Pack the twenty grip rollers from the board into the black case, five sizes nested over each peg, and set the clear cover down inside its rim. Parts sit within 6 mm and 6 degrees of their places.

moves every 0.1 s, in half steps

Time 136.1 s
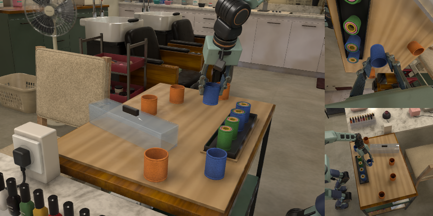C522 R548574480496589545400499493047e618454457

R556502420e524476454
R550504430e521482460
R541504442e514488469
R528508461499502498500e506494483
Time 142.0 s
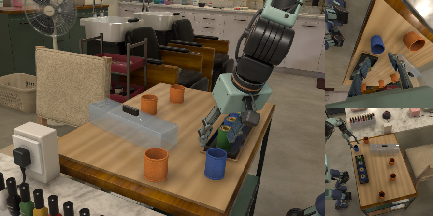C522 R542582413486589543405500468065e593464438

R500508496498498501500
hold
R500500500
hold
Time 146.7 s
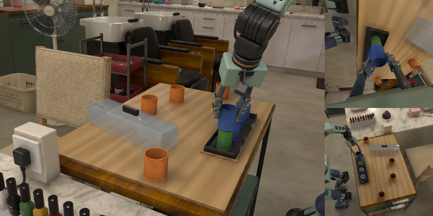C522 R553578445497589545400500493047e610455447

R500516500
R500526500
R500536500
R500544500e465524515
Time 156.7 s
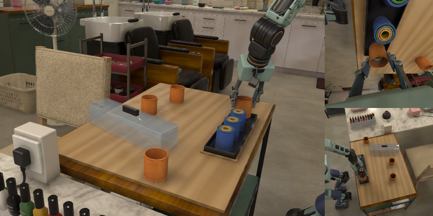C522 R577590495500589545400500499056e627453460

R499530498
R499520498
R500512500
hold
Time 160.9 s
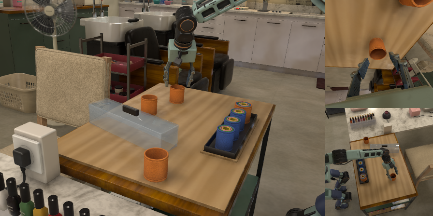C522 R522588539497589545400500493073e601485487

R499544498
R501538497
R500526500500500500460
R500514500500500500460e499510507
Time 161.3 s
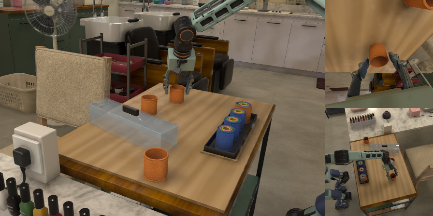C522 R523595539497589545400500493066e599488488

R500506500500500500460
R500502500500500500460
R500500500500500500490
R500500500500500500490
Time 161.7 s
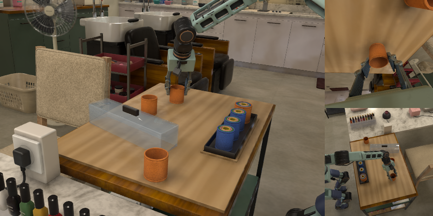C522 R522596539497589545400500493056e599489488

R500500500500500500490
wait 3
R502476496
R508448491
R522426474
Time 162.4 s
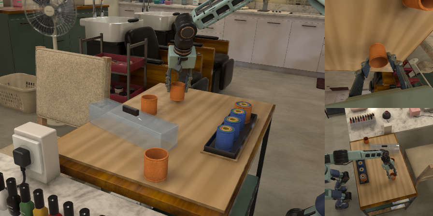C522 R523590538497589545400500493056e601486487

R534424455
R549436436e549428465
R557454426e550434462
R563472421e546438456
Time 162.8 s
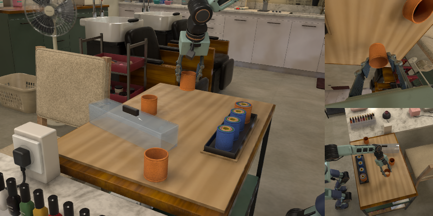C522 R533577526496589546400499492056e611470479

R563482416e541444451
R565490415e539450451
R566496414e537454447
R566500417e534458446
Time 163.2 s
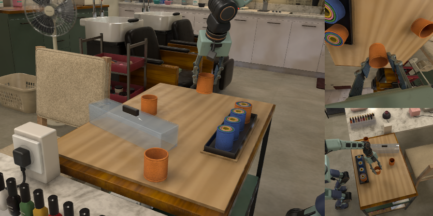C522 R547574508496589546400499492056e620458468

R566502417e532462443
R566502414e533464440
R563502416e532468438
R559502425e529474442
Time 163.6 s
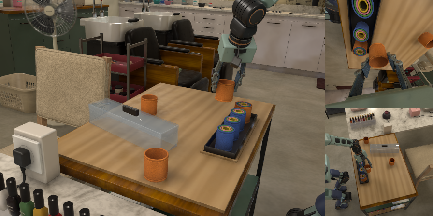C522 R561574490496589546400500492056e627450454

R549504436
R535508452497502499500
R522510469
R510512485
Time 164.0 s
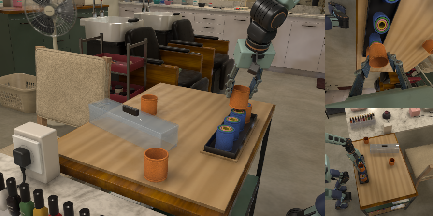C522 R569575479497589545400500493056e631447446

R502512496
R500508500
hold
hold
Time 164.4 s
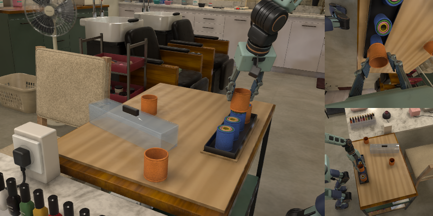C522 R569576479497589545400500493056e630448447

R500500500
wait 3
R499502498
R499506498
R497508499
R500508500
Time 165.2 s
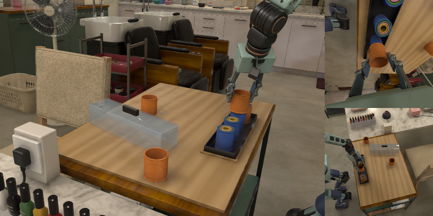C522 R569578478497589545400500493056e629448448

R500510500
R500516500
R499526498
R499536498
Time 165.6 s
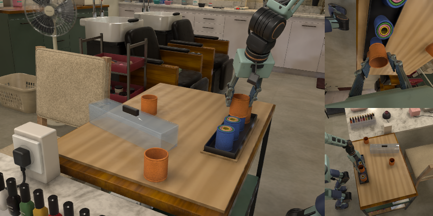C522 R569582478497589545400500493056e626450451

R500544500
R500546500
R500540500
R500530500
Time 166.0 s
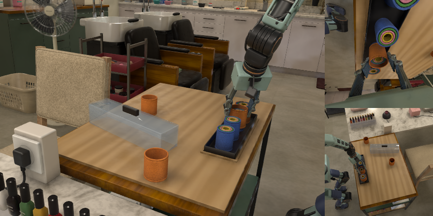C522 R569591478497589545400500493056e619454457

R502518499
R502512499e494508513
hold
R500504500
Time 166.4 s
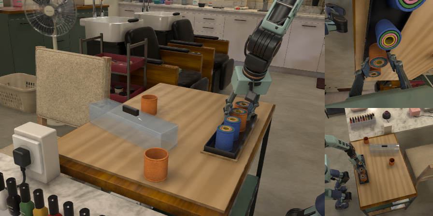C522 R569594478497589545400500493056e617456460

hold
hold
R498500501500500500512
hold
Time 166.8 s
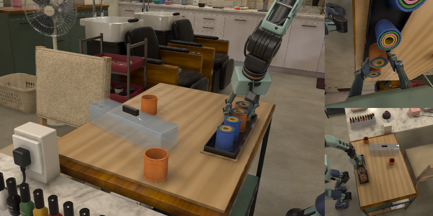C522 R569594478497589545400500493063e616456460

R500500500
hold
R500494500
R500472500
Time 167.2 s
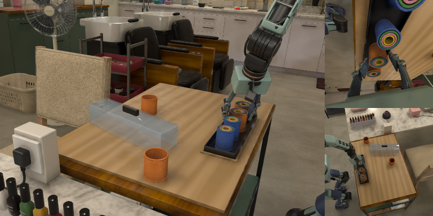C522 R569593478497589545400500493068e617456460

R500448500
R500436500
R497440502
R476462511
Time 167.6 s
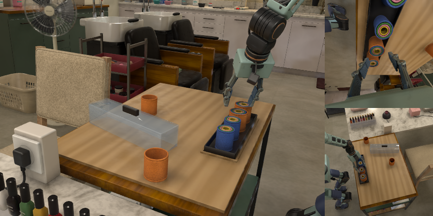C522 R568580479497589545400500493068e626450451

R454486519
R426500528e459530553
R409500533500500500504e448538562
R403500539e444544555
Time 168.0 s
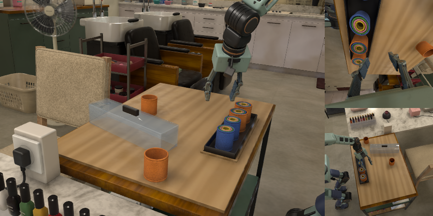C522 R552579485498590544400500494072e619455459

R399500541501500502504e441546545
R396500540e441550538
R398500539e441552534
R395500539e441556529
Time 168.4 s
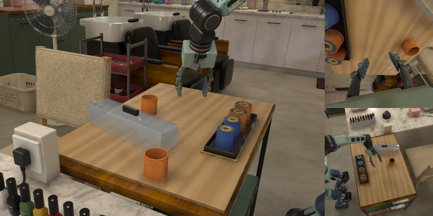C522 R530580493498590544400501494073e606466469

R396498540e439558523
R395498541e438562517
R396500540e437566510
R405504535e440564504
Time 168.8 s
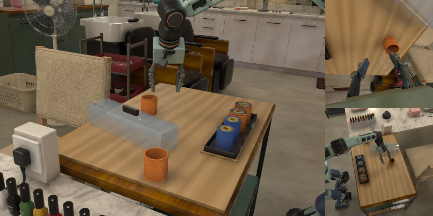C522 R508580502498590544400501494073e592480473

R418506530e448560497
R439510523e461548497
R462514515
R481512506
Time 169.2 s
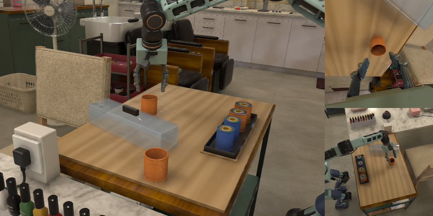C522 R497583506498590544400501494073e583491473

R492510502
R498506501501498502500
hold
hold
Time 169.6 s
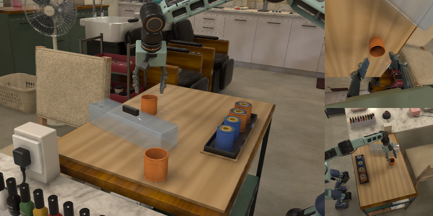C522 R497584506497589545400500493073e583492473

hold
hold
R502516499
R501532497
R499546498
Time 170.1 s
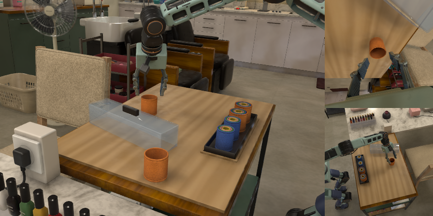C522 R497587506497589545400500493073e582493473

R500546500
R500536500
R500526500500500500460
R499514498500500500460
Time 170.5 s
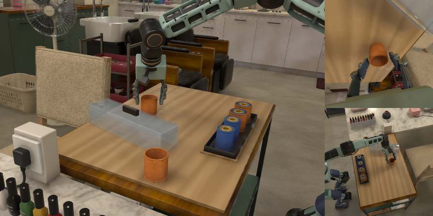C522 R497595506497589545400500493072e580497473

R500506500500500500460
R500502500500500500460
R500502500500500500490
R500502500500500500490
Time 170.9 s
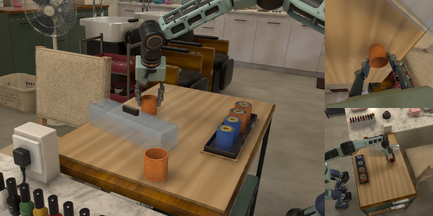C522 R497596506497589545400500493056e580497473

R500502500500500500490
hold
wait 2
R503476498e511486503
R512448493e522466502
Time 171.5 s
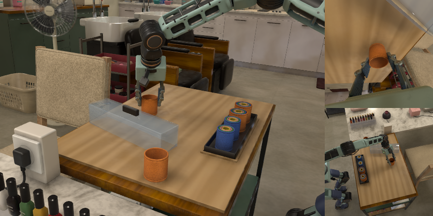C522 R497594506497589545400500493056e580496473

R530424481e537440497
R550424467e549424493
R568436454e555418487
R578454447e559424483
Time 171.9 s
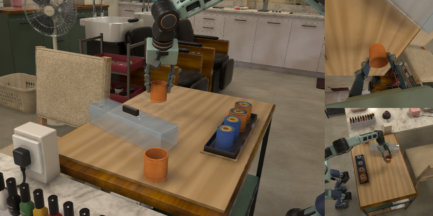C522 R507579499496589545400499493056e591481472

R585472443e557432479
R590480440e557436475
R590490440e553442472
R589496438e551448469
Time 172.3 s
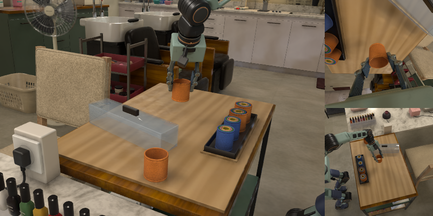C522 R525574487496589546400499493056e603466466

R591500437e549452465
R592500439e551454460
R590500440e549458456
R589502438499502498500e548462455
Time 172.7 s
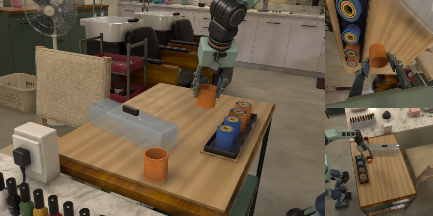C522 R545574473496589545400499493056e615456457

R581502445
R569506452
R549508465
R533510477
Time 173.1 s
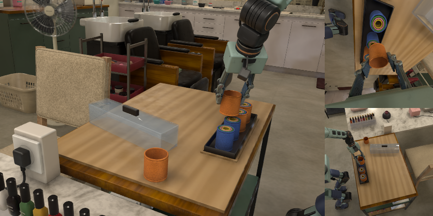C522 R560574463496589546400499493056e623450448

R516510488
R504512495
hold
hold
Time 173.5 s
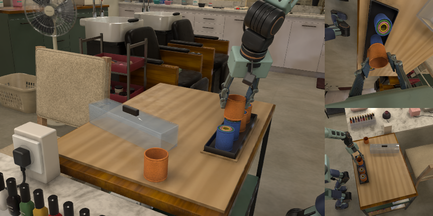C522 R562577462497589545400500493056e622450448

hold
R500500500
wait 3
R499502498
R498506497
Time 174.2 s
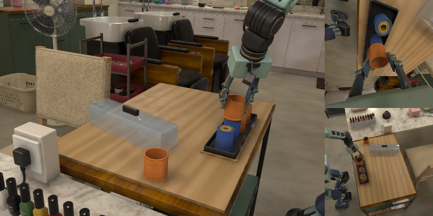C522 R562577462497589545400500493056e622450448

R498508497
R499508498
R500510500
R500516500
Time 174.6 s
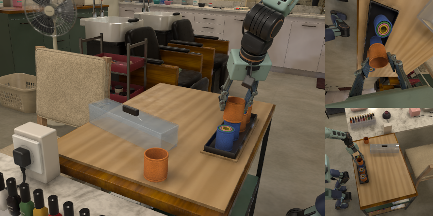C522 R561579461497589545400500493056e620451449

R500526500
R500536500
R500544500e464524525
R500546500
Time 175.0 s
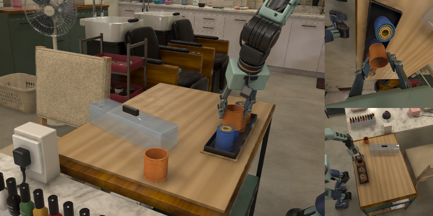C522 R561586461497589545400500493056e614455453

R502540499
R502530499
R499520498
R500512500
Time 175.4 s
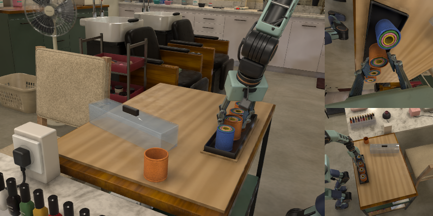C522 R561593461497589545400500493056e608459455

hold
R500502500
hold
hold
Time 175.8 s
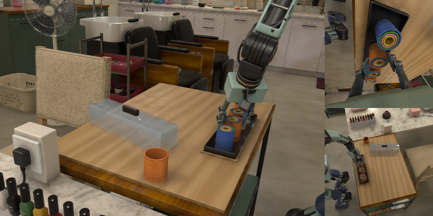C522 R561594461497589545400500493056e607459456

hold
R500500500500500500513
hold
hold
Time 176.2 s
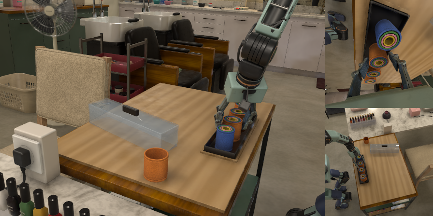C522 R561594461497589545400500493069e607459456

hold
R500496500
R500476500
R500454500
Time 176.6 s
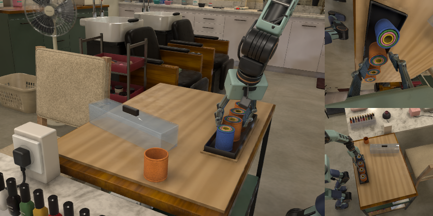C522 R561590461497589545400500493069e609458455

R499444498
R495446496500498500500e542476481
R481468483500494500500
R463488468500488500500
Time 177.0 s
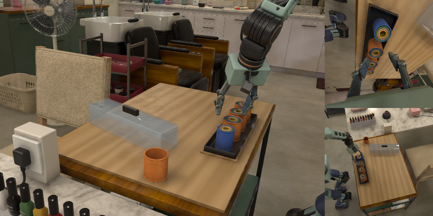C522 R559581458495589545401499490069e617453451

R445500451502478499500
R434502441502470499503
R430500434500466500500e458522503
R431500436498464501504
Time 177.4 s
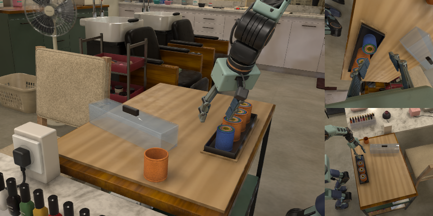C522 R545581445486589543405500468073e608457451

R433500439498464501500
R437500441500464500500
R436500440500464500500
R437500441500464500500e466522501
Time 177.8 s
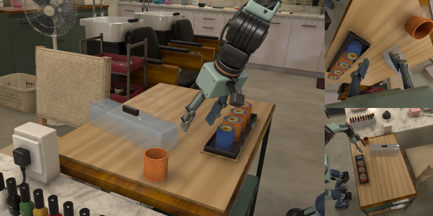C522 R531581432475589538417501444074e601461450

R435500442498464501500e467524503
R433502439498464501500e467524498
R431500436499464503500e465528495
R430500434499464503500
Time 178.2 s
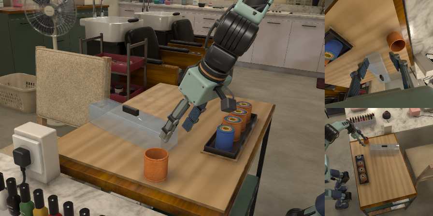C522 R517581419466589530435501424074e593467449

R436502440498468501500
R446502450500476500500
R461504464501484502500
R475504475499490503500
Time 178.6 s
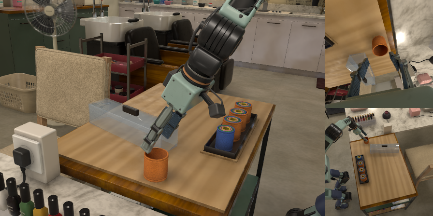C522 R506582409462589525448501415074e585473447

R487506489
R495508496
R499506498
hold
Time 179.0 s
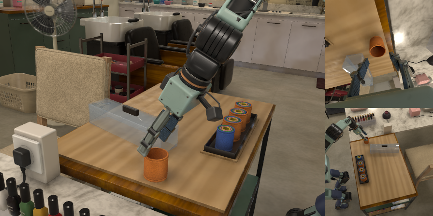C522 R505583408461589524448500414074e584474446

hold
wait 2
R500516500
R499532498e483518503
R499544498
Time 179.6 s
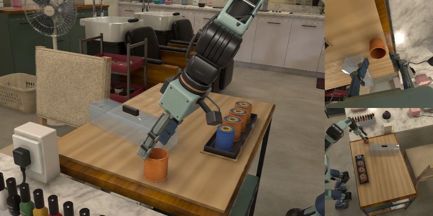C522 R505587408461589524448500414074e582476446

R502546499
R502536499
R500524500500500500460
R498512501500500500460
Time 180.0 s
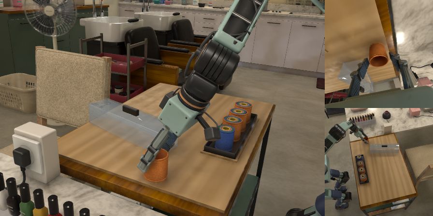C522 R505595408461589524448500414073e579480445

R500506500500500500460
R500502500500500500460
R502502499500500500460
R500502500499500498490
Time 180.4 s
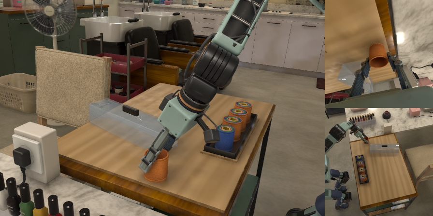C522 R505595408461589524448500414056e579480445

R500502500499500498490
R500502500500500500490
hold
hold
